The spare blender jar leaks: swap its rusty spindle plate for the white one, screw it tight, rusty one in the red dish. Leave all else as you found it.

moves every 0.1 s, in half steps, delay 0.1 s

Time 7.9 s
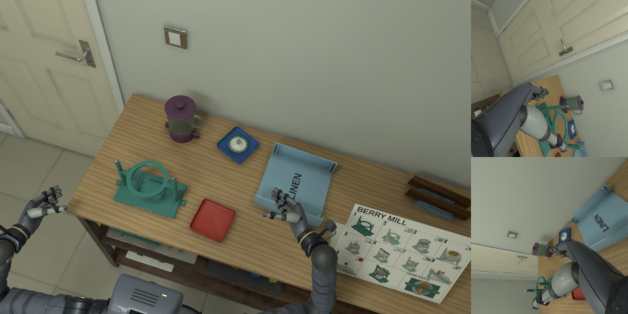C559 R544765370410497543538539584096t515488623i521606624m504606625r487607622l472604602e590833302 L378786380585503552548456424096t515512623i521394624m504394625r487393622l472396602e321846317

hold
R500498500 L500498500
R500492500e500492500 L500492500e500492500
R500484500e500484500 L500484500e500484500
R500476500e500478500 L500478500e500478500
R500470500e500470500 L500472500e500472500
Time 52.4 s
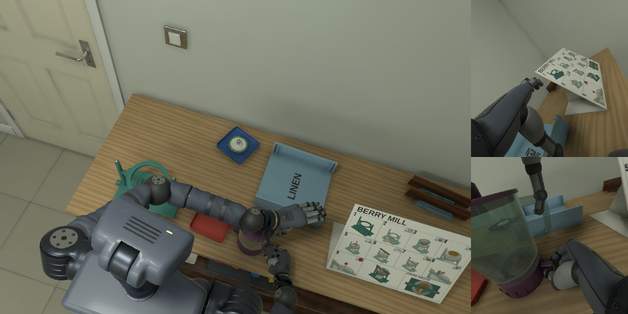C559 R551844356448565555572500569000t515543621i515563624m506545562r490543556l478542551e530805238 L578805370550586511416551481096t516537606i521370607m504370608r487369604l469375583e456770383

L474500581502488499500
L455496579502488495500
L436492569502488490500t499500500e431518536
L421492556504490487500
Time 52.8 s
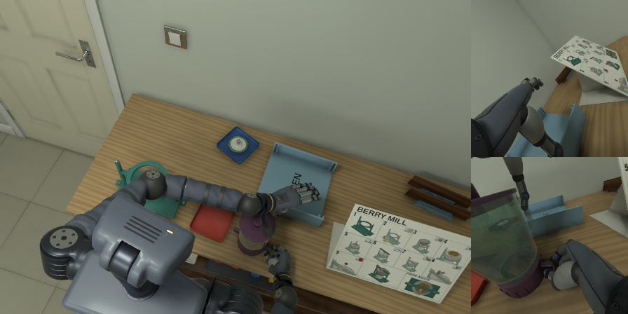C559 R551844356448565555572500569000t515543621i515563624m506545562r490543556l478542551e531805238 L571805388550585516419552474096t516537606i521370607m504370608r487369604l469375583e446772389

L411490537505494484500t498500500
L403488516506498481500
L402488492510500479500
L407488472509502478500t499500499e396560482
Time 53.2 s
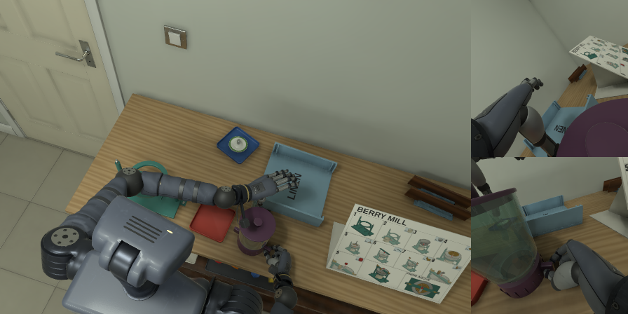C559 R551844356448565555572500569000t515543621i515563624m506545562r490543556l478542551e531805238 L552802394560577522428564473096t515536607i521370607m504370608r487369604l469375583e423784391

L416488451509506478500e406558470
L426490435507510478500t500500499e416558460
L440492423506512481500e433556453
L458494414505512484500e456548453
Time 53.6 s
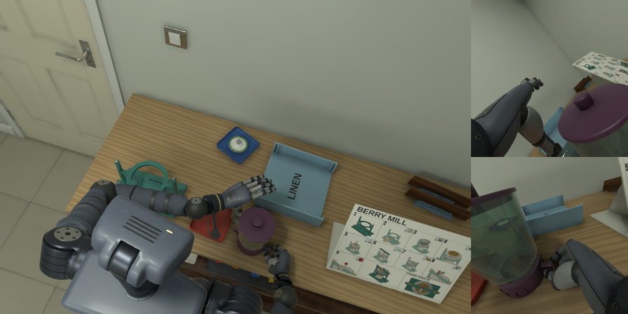C559 R551844356448565555572500569000t515543621i515563624m506545562r490543556l478542551e531805238 L535799383572565523438576481096t514536606i521370607m504370608r487369604l469375583e405796383

L479496407503514487500t501500500
L502498402500516496500t501501500
L525500408499514503500t502501500
L546504418499512507500e566500502
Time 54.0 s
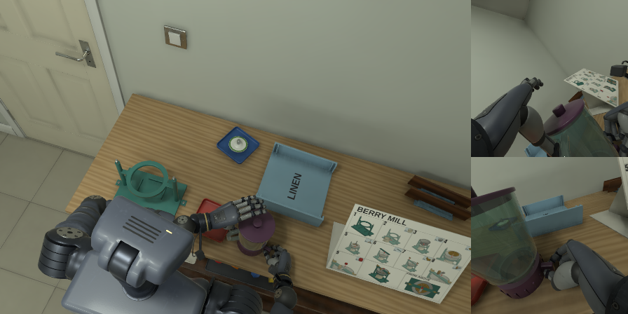C559 R551844356448565555572499569000t514543621i515563624m506545562r490543556l478542551e531805238 L532798363579559516442580489096t514536606i521370607m504370608r487369604l469375583e406802377

L565508430497512513500e588484513
L580508445498510517500e603470517
L590510465498506521500e611458515
L595510483497504524500e612448512
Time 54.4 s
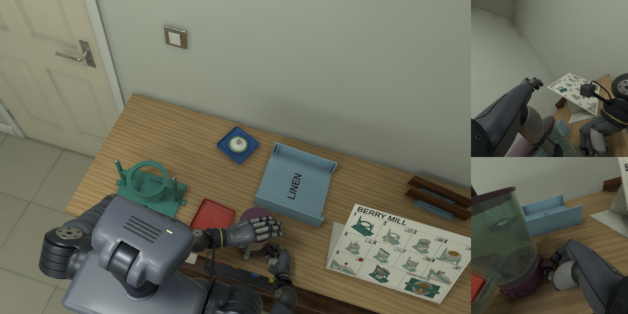C559 R551844356448565555572500569000t514543621i515563624m506545562r490543556l478542551e531805238 L547800349573567510433574492096t515537606i521370607m504370608r487369604l469375583e427797379

L594510503496500522500e606442509
L593510524496498522500
L584510545498494521500
L572508562498492519500
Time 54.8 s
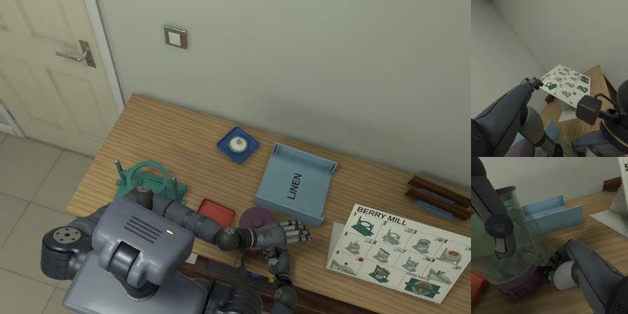C559 R551844356448565555572500569000t515543621i515563624m506545562r490543556l478542551e530805238 L567803351560580508421560490096t516537606i521370607m504370608r487369604l469375583e448783381

L555508577497488515500
L539506588497486511500e530454505
L517504595499486507500
L496500597499486503500t499499500
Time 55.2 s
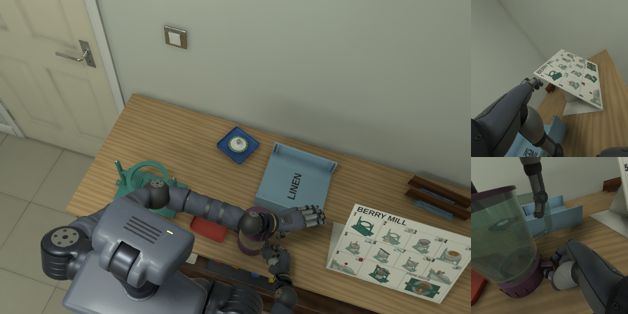C559 R551844356448565555572500569000t515543621i515563624m506545562r490543556l478542551e530805238 L578805368550586511416551482096t516537606i521370607m504370608r487369604l469375583e455773382

L487500576500490500500
L491500536
L497498508500498500500
hold
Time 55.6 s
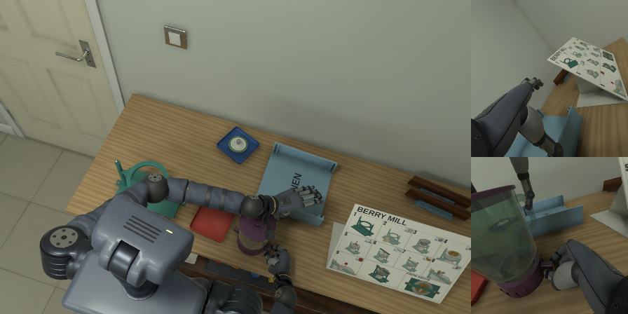C559 R551844356448565555572500569000t515543621i515563624m506545562r490543556l478542551e531805238 L576805381549586513417550477096t516536606i521370607m504370608r487369604l469375583e453772384

hold
L475498531503496496500
L447496563504490494500t499501501
Rt510535477i515447458 L425494568503490489500t499501500e421524534
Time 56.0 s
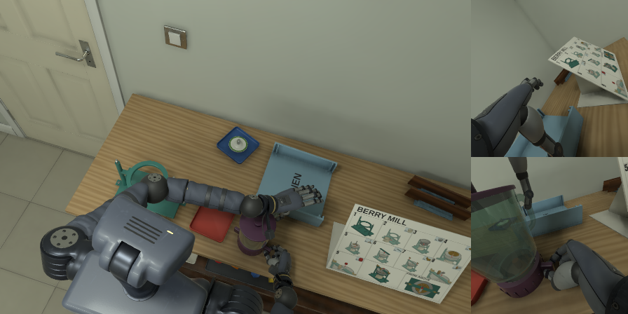C559 R551844356448565555572500569000t515543621i515563624m506545562r490543556l478542551e530805238 L573805385549586516418552475096t516536606i521370607m504370608r488369604l469375583e448774387

L413490549503492485500t499501500e407532530
L405490526507496483500t498501499
L403488503508498480500t499501499
L406488479507502478500
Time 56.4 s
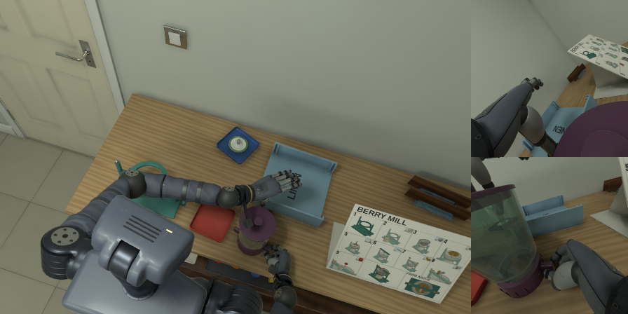C559 R551844356448565555572500569000t515543621i516562623m506545562r490543556l478542551e531805238 L555803394558579522426562473096t515536607i521370607m504370608r488369604l469375583e426784390

L411488463509504478500t499500499
L420490445509508478500e411560463
L432492429507510478500t500500499e423554454
L451492417504512482500
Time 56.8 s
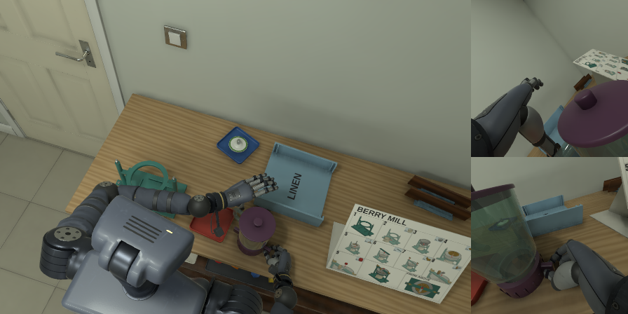C559 R551844356448565555572500569000t515543621i516562623m506545562r490543556l478542551e531805238 L537800385571566524437575480096t513536606i521370607m504370608r488369604l469375583e406797382

L469494408504514487500t501501500
L490498406503514492500t502501500
L512500406499514498500
L536502412497514504500e551504499
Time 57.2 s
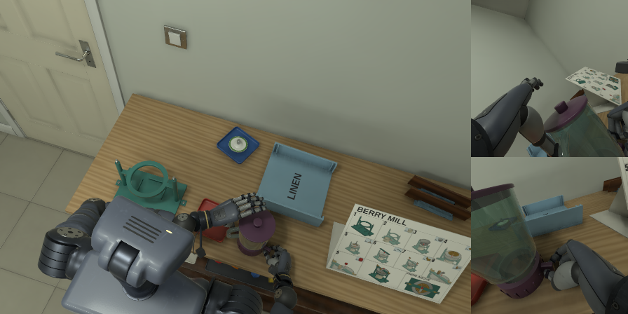C559 R551844356448565555572500569000t514543621i516563623m506545562r490543556l478542551e531805238 L532798366579559518442581488096t514537606i521370607m504370608r488369604l469375583e404804374

L555506422498514510500
L573508440498510517500
L584508454497508520500
L594510472498506521500
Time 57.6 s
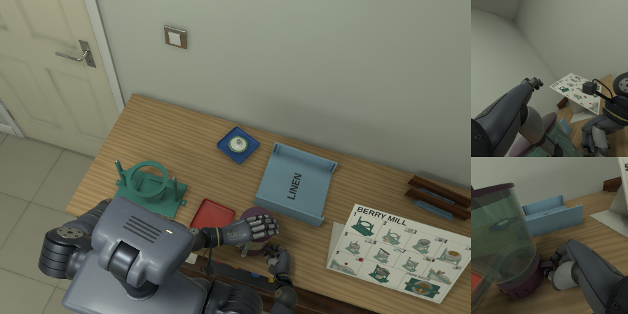C559 R551844356448565555572500569000t514543621i516563623m506545562r490543556l478542551e531805238 L545800350574566510434575492096t515537605i521370607m504370608r488369604l469375583e423801377

L597510493497502524500e612442517
L595510514497498524500e604434514
L590510535498496521500e590434508
L577510553497494520500t501500499e572438504
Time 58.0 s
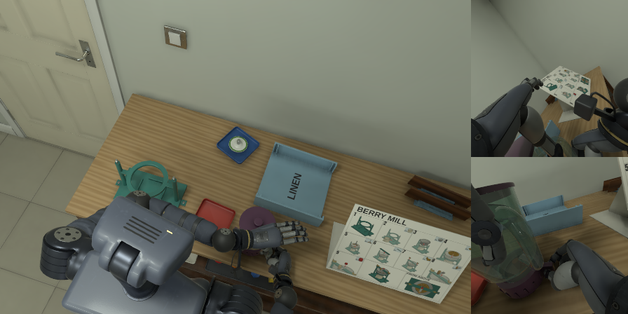C559 R551844356448565555572500569000t514543621i516563623m506545562r490543556l478542551e530805238 L565803350561578508422562491096t515537605i521370607m504370608r488369604l469375583e446787379

L562506563497492515500e555444503
L540504556498492510500
L521500541498494505500t499500501
L507484519499496503500t499500501
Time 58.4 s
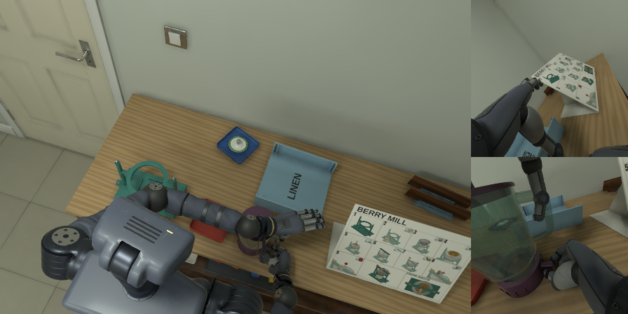C559 R551844356448565555572500569000t515543621i516562623m506545562r490543556l478542551e530805238 L576805362552585509416553485096t516537605i521370607m504370608r488369604l469375583e454778380

L500462500
L497436490
L490418489498498496500e504450525
L463424499490492494500e480456540
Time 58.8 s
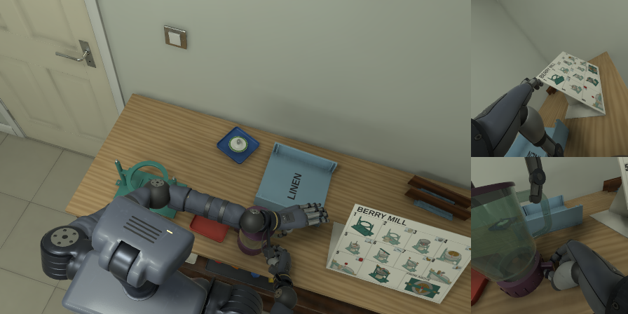C559 R551844356448565555572500569000t515543621i516562623m506545562r490543556l478542551e530805238 L577795362552585510416553484096t515537606i521370607m504370608r488369604l469375583e455771383

L436446511481484489500e451478545
L420472519475482486500e432524533
L414490524474480484500
L413502527472480485500
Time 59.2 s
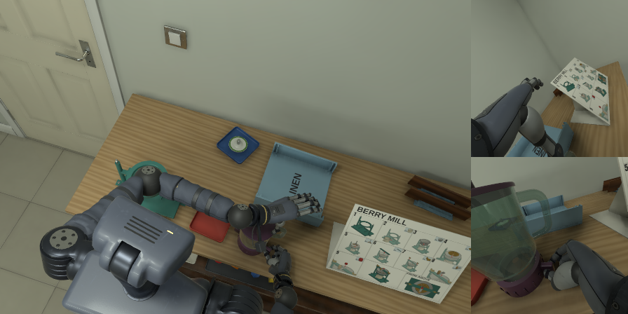C559 R551844356448565555572500569000t515543621i516562623m506545562r490543556l478542551e530805238 L563785364558581504424556467096t515537606i521370607m504370608r488369604l469375583e442775390

L412506525472480485500
L411508523472480485500e411560494
L411510523474480484500e412554487
L417512522475480486500
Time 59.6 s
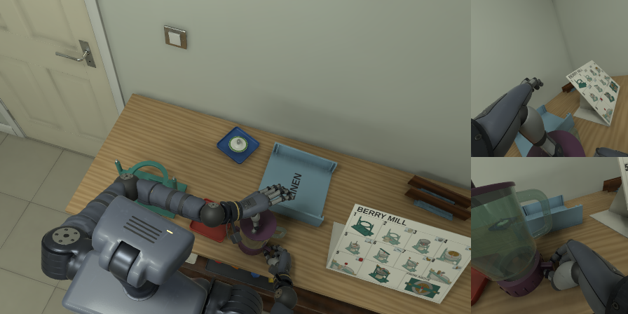C559 R551844356448565555572500569000t515543621i516562623m506545562r490543556l478542551e531805238 L545785369567574497437555445096t515537606i521370607m504370608r488369604l469375583e423788388

L421514518473480487500
L430518513472480485500
L442522510472480485500e437550456
L453526504474480484500e449546450
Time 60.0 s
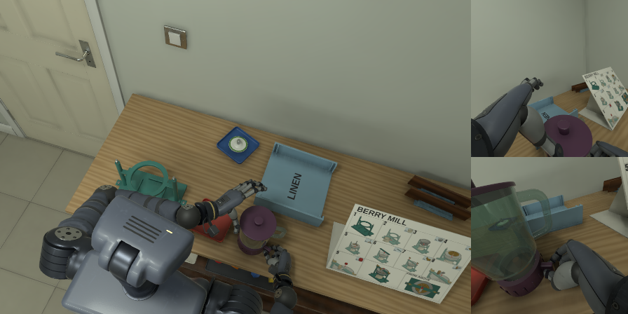C559 R551844356448565555572500569000t515543621i516562623m506545562r490543556l478542551e530805238 L529788373576565494453548426096t515537606i521370607m504370608r488369604l469375583e407799380

L461530502475478486500
L470534498473480487500
L478536491472480485500
L483538489474480484500
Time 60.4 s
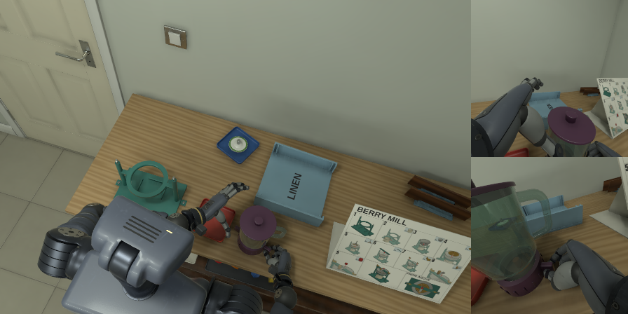C559 R551844356448565555572500569000t515543621i516562623m506545562r490543556l478542551e530805238 L521794373583555494470536412096t515537606i521370607m504370608r488369604l469375583e400809367

L486540487474480484500e487540426
L488540486474480484500e491534426
L489542483474480484500e492530423
L488544481475480486500
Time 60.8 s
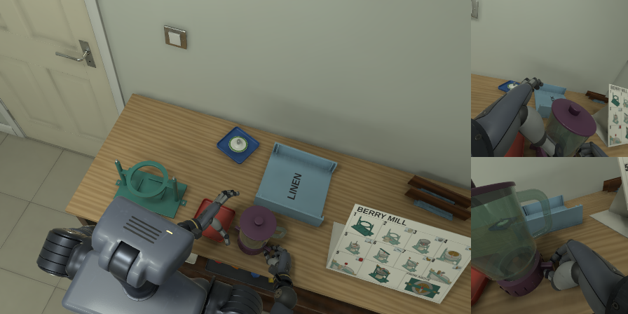C559 R551844356448565555572500569000t515543621i516562623m506545562r490543556l478542551e530805238 L519802370590544497487520403096t515537606i521370607m504370608r488369604l469375583e397817350

L490542480475480486500
L492536484477482487500
L494528488484488490500
L496514493491494496500
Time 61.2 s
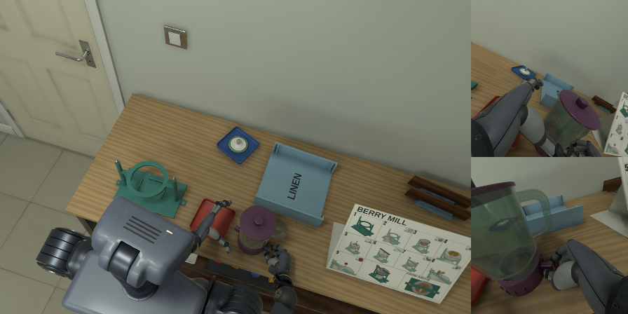C559 R551844356448565555572500569000t515543621i516562623m506545562r490543556l478542551e530805238 L517810366594535503502503400096t515537606i521370607m504370608r488369604l469375583e396821335

L499504498
hold
hold
L508500512t500496504i501504504m500504504r500504504l501503504
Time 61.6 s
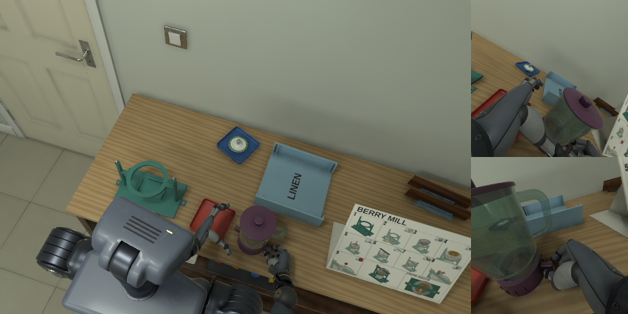C559 R551844356448565555572500569000t515543621i516562623m506545562r490543556l478542551e530805238 L517812366594534504504500400096t515537606i521370607m504370608r488369604l469375583e396821334

L519504519t500488509i501512510m500512510r500512510l502509510e519498519
L536510517t500488509i500513510m500512510r500512510l502509510e534500514
L549514508t500491507i500512509m500512509r500512509l502510510e547502503
L548514502t500494504i500506504m500506504r500506504l501504504e546504499
